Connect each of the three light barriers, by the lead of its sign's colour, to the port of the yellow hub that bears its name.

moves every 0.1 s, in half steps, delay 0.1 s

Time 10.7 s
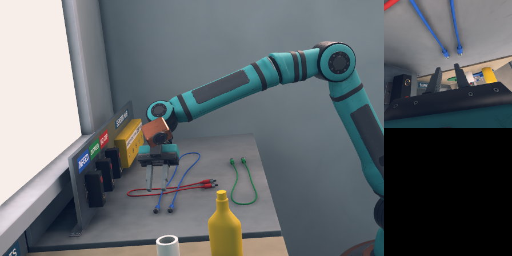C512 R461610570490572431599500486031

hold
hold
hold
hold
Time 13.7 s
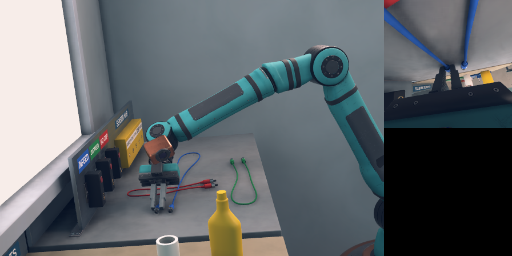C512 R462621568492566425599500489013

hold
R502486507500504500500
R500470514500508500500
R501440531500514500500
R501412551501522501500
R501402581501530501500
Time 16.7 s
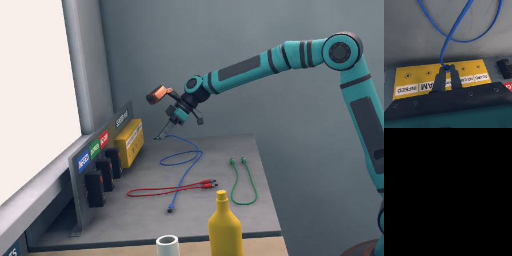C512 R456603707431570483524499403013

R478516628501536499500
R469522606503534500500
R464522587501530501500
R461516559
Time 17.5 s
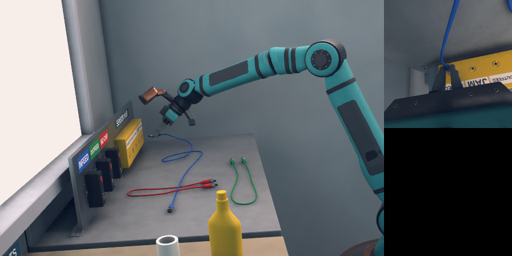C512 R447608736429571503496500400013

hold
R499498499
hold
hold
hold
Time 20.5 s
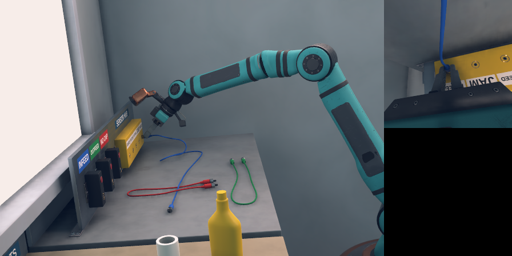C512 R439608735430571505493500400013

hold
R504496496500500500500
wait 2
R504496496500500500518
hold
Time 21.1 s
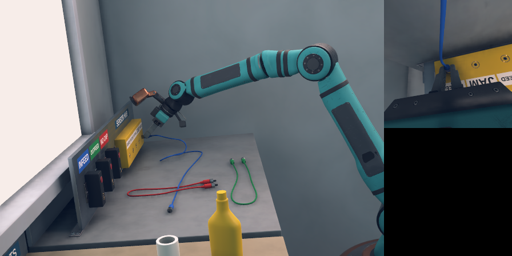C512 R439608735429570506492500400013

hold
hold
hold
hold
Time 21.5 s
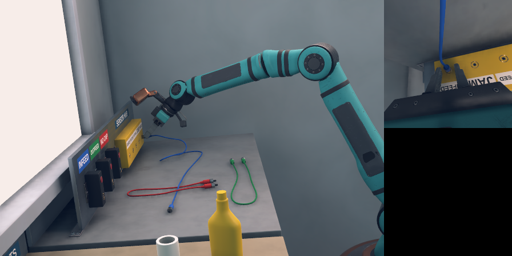C512 R439607735429570506492500400031

hold
R510488498500496500500
R523476497500494500500
R544458492500486500500
R563444483500478500500
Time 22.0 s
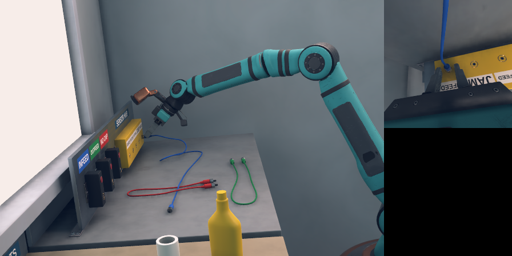C512 R441606735429570504494500400031

R568444465500468500500
R564456447501460499500
R552476428500454497500
R540490414500450497500
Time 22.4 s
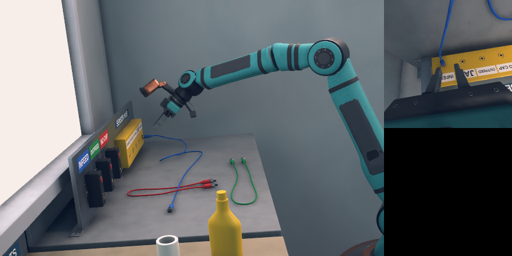C512 R451598729430571491513501401031

R537498406500448497500
R535500401499446499500
R534500400499446499500
R534502400499444499500
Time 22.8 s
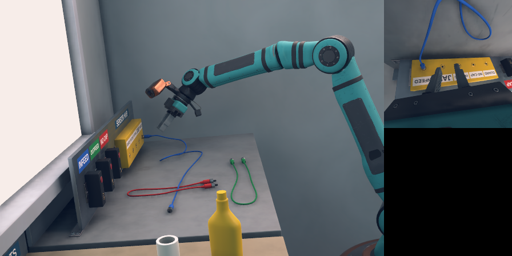C512 R457598715435571473539501408031

R534504400500444497500
R534504400500444497500
R535504401501446499500
R535504401501446499500
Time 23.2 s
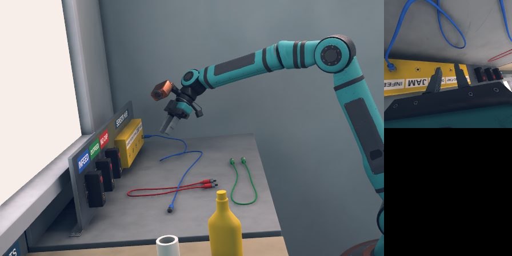C512 R461599702445572458561501421031

R535504401501446499500
R535502401500444497500
R535502401500444497500
R535502401500444497500
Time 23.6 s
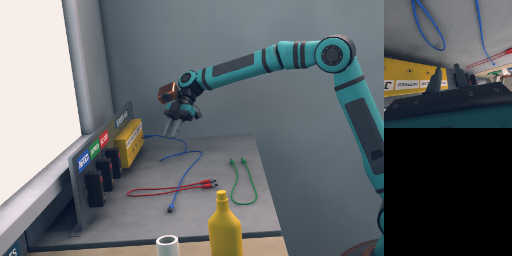C512 R467600687459573445581501441031

R537504403501444499500
R535504404501446499500
R535504404501446499500
R535504404501446499500
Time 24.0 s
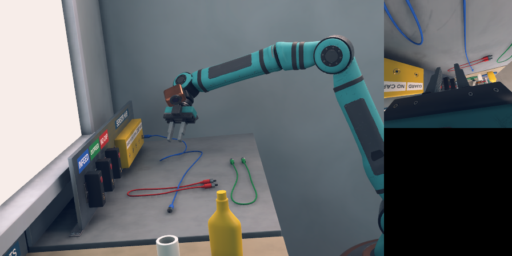C512 R472601673477574436594501467031

R537504403501444499500
R537504406501444499500
R537504406501446499500
R537502406501446499500
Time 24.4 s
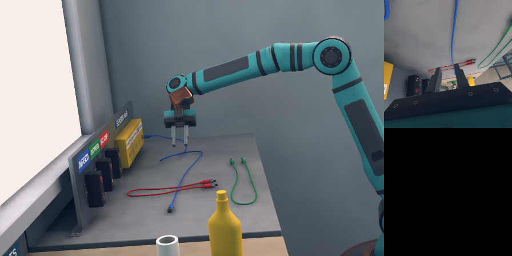C512 R478602657498574433600501499031

R537502406501446499500
R537502406501446499500
R535502407501446499500
R537502408501446499500
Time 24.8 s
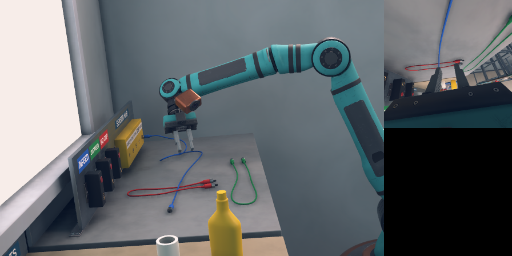C512 R483602644515575436597500523031

R537502408500446500500
R537502408500446500500
R537504408500446500500
R537508408503446500500
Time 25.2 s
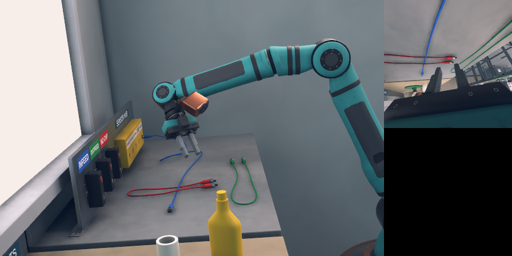C512 R488603630532575443587500550031

R537516408501446501500
R536522410501446501500
R533526416500450500500
R529528426500454500500
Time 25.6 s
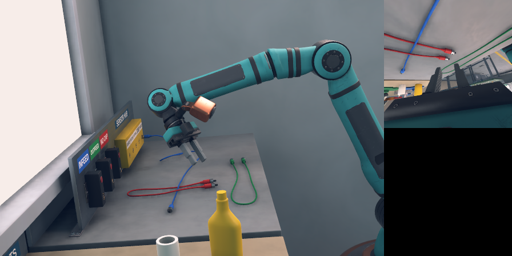C512 R494606616547576455569500572031

R524524440500464500500
R520518456500472500500
R513510471500482500500
R511506483
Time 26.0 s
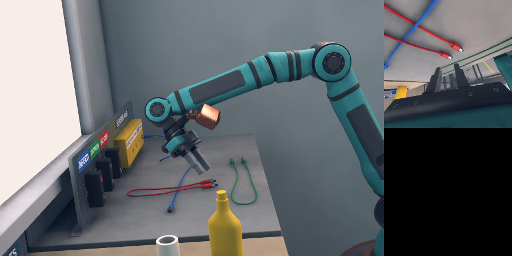C512 R497610607555576465554500584031

R505502491
R504500498500498500500
R503498500
hold
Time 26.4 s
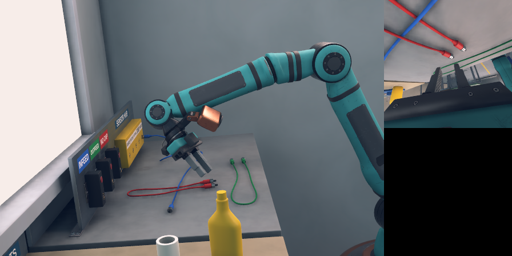C512 R498611605556576467551500586031

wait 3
R503496503
hold
hold
R507506501499502499510
R508518500497504497500
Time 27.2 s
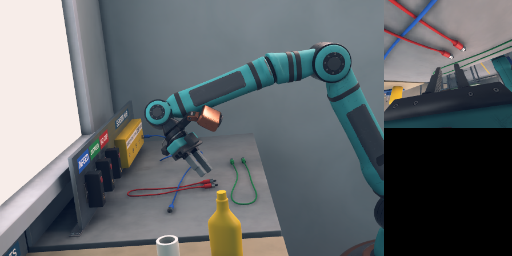C512 R498611605556576467551500586031

R511534500497506497500
R511546500497506494500
R508546500
R506540500
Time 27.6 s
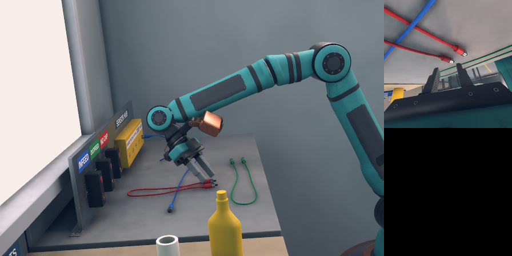C512 R499616605556575465553500585041

R503528500500502500500
R503516500
hold
hold
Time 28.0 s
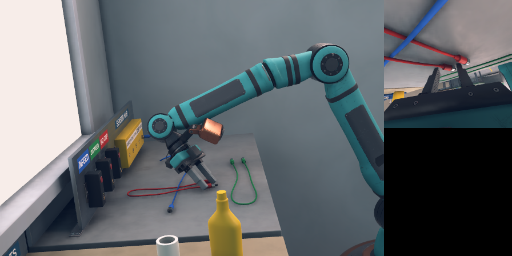C512 R500621605557574464554500584041

R503500503
R503498503500500500460
hold
hold
hold
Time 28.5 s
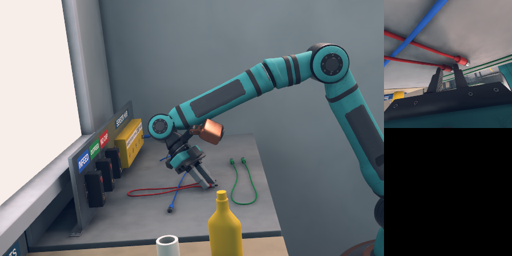C512 R500621605557574464554500584015

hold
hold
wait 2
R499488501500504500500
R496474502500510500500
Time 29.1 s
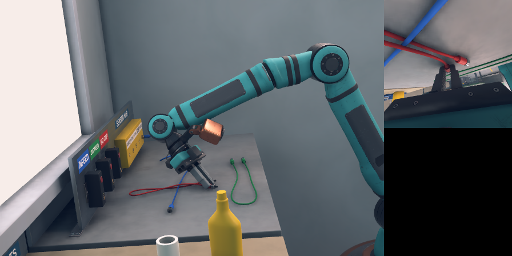C512 R500621605557574464554500584013

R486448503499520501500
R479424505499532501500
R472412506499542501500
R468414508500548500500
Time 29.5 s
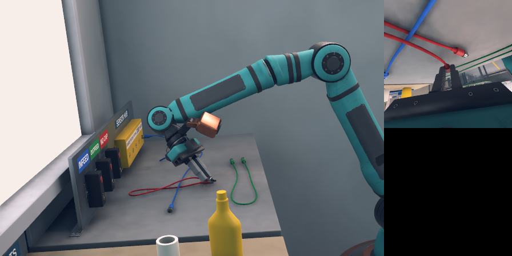C512 R497612606551574456565500576013

R465430508501552501500
R463452510501554501500
R465472508500554503500
R465486508499554501500
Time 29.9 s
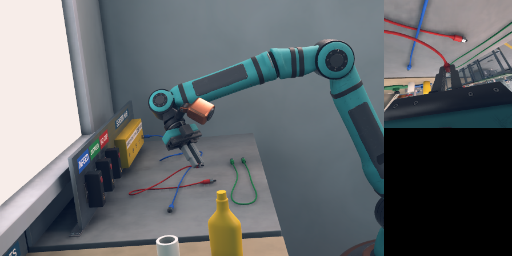C512 R492604607539575446581499558013

R465492508499554501500
R463496510499554501500
R463498510501554501500
R465496511501554501500
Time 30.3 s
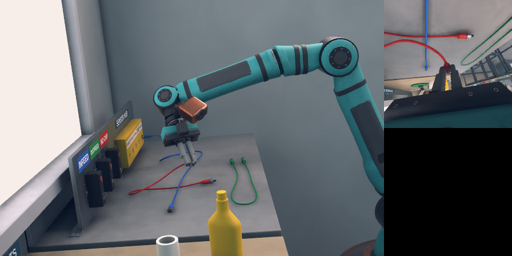C512 R485603608520575437595500530013

R465496511501554501500
R465496511500556503500
R463496510500556503500
R465498511501556501500
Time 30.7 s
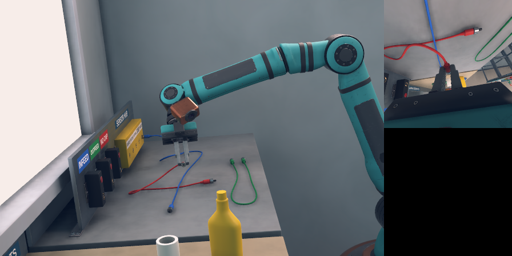C512 R480603609504575434600500505013

R465496511501554501500
R464496512501554501500
R464498512501554501500
R464498512501554501500
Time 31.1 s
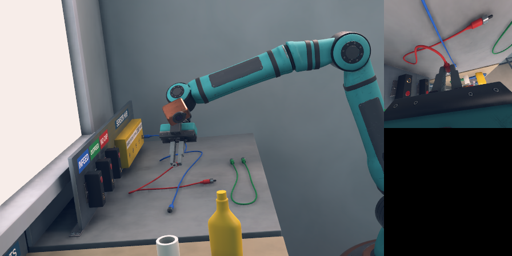C512 R474603610485576436597500476013

R465496511501554501500
R465496511501554501500
R465496511500554500500
R464496512500554500500
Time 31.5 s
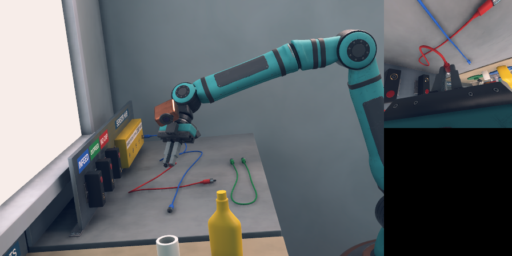C512 R468603612468576444587500450013

R465494514500554503500
R465496514501554501500
R466496512501554501500
R466496512501554501500
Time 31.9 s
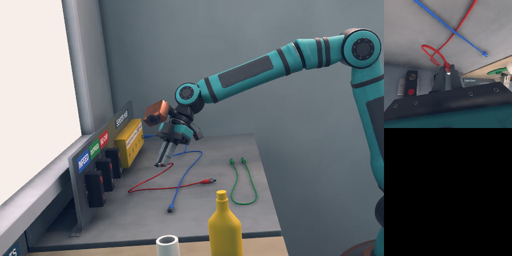C512 R463603614453576455569500428013

R466496512501556501500
R466496512501556501500
R466496512500554500500
R465496514500554500500
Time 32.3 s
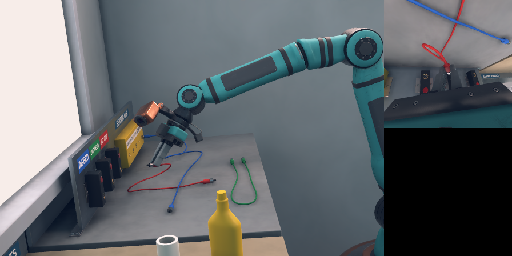C512 R457603615443577471545500411013

R467498518500552500500
R465502522501552501500
R466508531501548501500
R463512539500544503500
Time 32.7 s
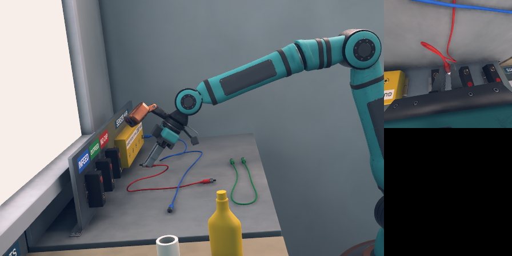C512 R451604618437577488519500402013

R460518545499538501500
R459520546500532500500
R459516538500522500500
R463508525501514501500
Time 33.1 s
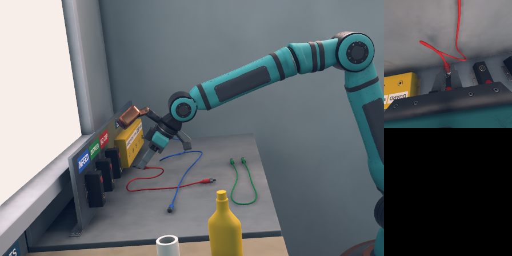C512 R444607625436577501498500400013

R471502514
R482498505
hold
R497496500500500500500
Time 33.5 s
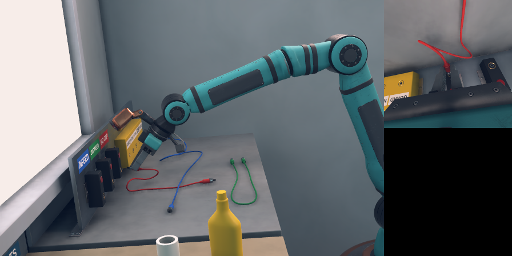C512 R440608626436576503495500400013

hold
hold
hold
R494502503500500497500
